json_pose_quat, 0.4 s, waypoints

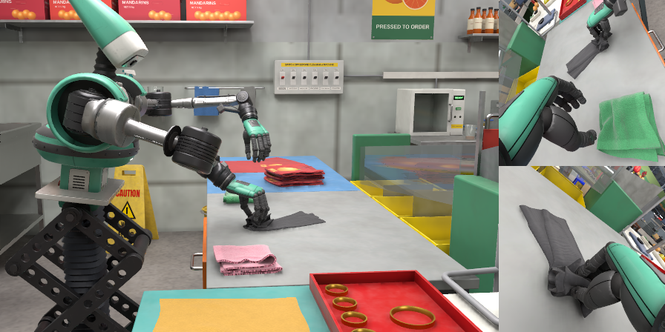R 484 -28 823, 25 -8 -96, 93 -25 26, 5, tips 15 31 125, 21 51 126, 1 51 126, -13 48 122, -28 49 109. L 492 315 955, -1 0 -100, -34 94 0, 47, tips 15 -16 124, 21 -78 125, 4 -78 126, -13 -78 122, -28 -80 109. Base. Camera 349 -1511 1240, 7 98 -17, 100 -7 0
{"right": {"position": [0.484, -0.028, 0.823], "rotation": [0.110, 0.788, 0.601, 0.076], "gripper": 0.005, "thumb": [0.015, 0.031, 0.125], "index": [0.021, 0.051, 0.126], "middle": [0.001, 0.051, 0.126], "ring": [-0.013, 0.048, 0.122], "little": [-0.028, 0.049, 0.109]}, "left": {"position": [0.492, 0.315, 0.955], "rotation": [0.004, 0.174, -0.985, 0.002], "gripper": 0.047, "thumb": [0.015, -0.016, 0.124], "index": [0.021, -0.078, 0.125], "middle": [0.004, -0.078, 0.126], "ring": [-0.013, -0.078, 0.122], "little": [-0.028, -0.080, 0.109]}, "base": [0.000, 0.000, 0.000]}

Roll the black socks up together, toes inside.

{"right": {"position": [0.458, -0.026, 0.831], "rotation": [0.088, 0.791, 0.603, 0.060], "gripper": 0.000, "thumb": [0.020, 0.075, 0.103], "index": [0.018, 0.027, 0.114], "middle": [0.005, 0.038, 0.119], "ring": [-0.013, 0.047, 0.122]}, "left": {"gripper": 0.048, "ring": [-0.012, -0.079, 0.122]}}
